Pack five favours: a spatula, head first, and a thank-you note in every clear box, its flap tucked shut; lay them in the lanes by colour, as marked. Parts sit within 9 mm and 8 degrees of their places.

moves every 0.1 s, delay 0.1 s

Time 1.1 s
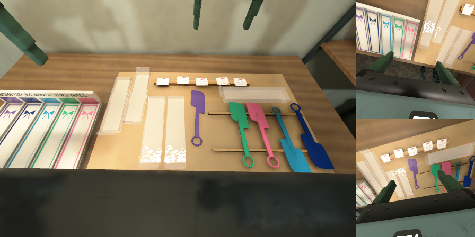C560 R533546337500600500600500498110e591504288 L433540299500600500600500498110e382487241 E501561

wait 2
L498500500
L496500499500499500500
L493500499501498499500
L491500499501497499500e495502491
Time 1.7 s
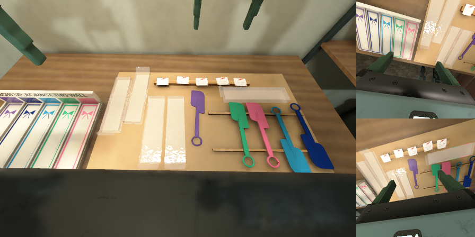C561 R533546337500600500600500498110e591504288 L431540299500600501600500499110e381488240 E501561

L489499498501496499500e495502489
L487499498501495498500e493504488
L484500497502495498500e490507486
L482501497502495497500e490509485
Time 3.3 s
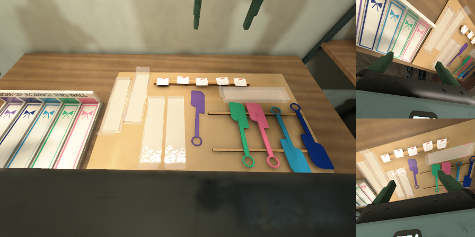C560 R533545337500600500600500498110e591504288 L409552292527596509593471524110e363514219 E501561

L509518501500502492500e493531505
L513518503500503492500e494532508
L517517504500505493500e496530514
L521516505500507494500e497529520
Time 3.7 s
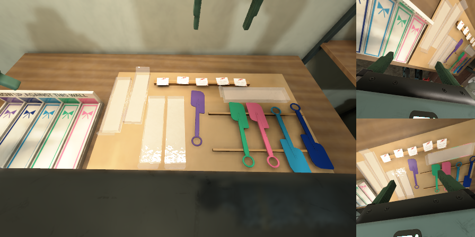C560 R533546337500600500600500498110e591504288 L414559293539592509589460521110e360527220 E501561

L525514506500508495500
L528513506500508495500e501523525
Re500498499 L530511505500509496500e503518526
L531509505501511498500e505514529
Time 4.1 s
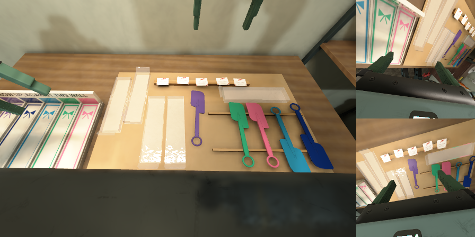C561 R533546337501600500600499498110e591504288 L425566295546589503588454511110e360540230 E501561

L533507504501512500500e507510533
L533505504501512501500e507505531
L531505503502511502500e509501530
L530504501502511503500e511499531
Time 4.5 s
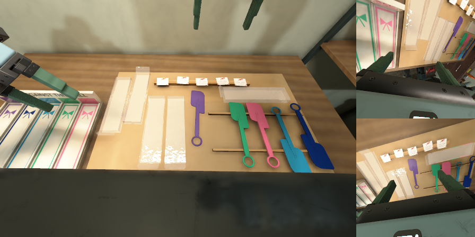C561 R533546337501600500600499498110e591503288 L439568297546589497589454494110e363543243 E501561

L528503500502511504500e512494530
L526502499502511505500e513490529
L523502499503511506500e514486527
L520503498503510507500e514486525
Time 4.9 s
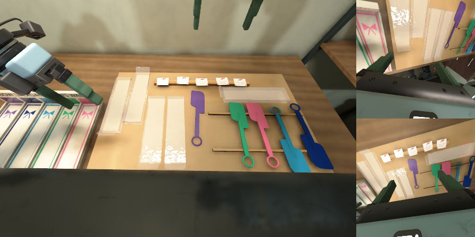C561 R533546337501600500600499498110e591504288 L450569297539592492589461478110e368541256 E501561

L517502498503509508500e514484523
L514502498503509508500e513483520
L512502498503508508500e513481518
L509502498503507509500e513481515
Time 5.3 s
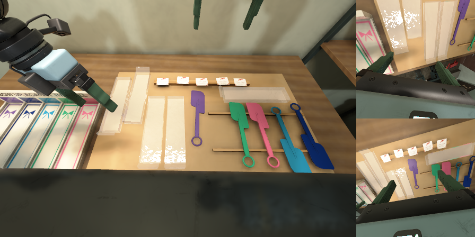C561 R533545337501600500600499498110e591503288 L457570296526596492589473464110e374534266 E501561

L507501499503506509500e513478513
L505502500503505508500e511481510
L503501500503504507500e511483508
L502501500503504507500e510484507
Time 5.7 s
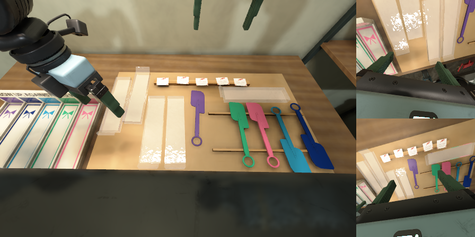C561 R533546337501600500600499498110e591504288 L460571295513599495588486455110e379526271 E501561

L501501500503504506500e509485505
L500500500502503506500
L500500500502502505500e507488503
L500500500501501504500
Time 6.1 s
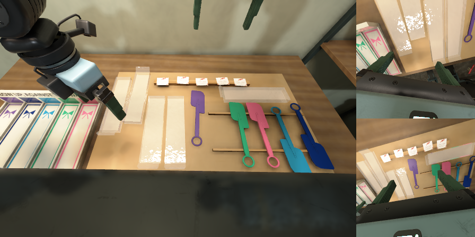C560 R533545337501600500600499498110e591503288 L460571295503600499587497450110e384518274 E501561

L499500500501501503500
L499500501501501502500e501495500
hold
hold
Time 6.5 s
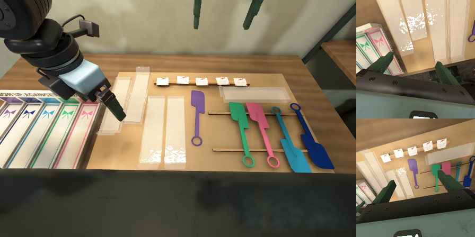C561 R533545337500600500600500498110e591503288 L460571295500600500586500449110e385517275 E501561

hold
E496494
E483477
E468457
E462450
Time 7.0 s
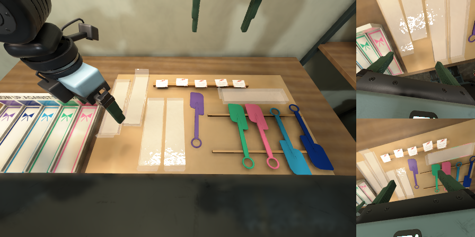C559 R531546337500600500600500500110e590504289 L459572294500600500587500451110e384517272 E500559

E471462
hold
hold
hold
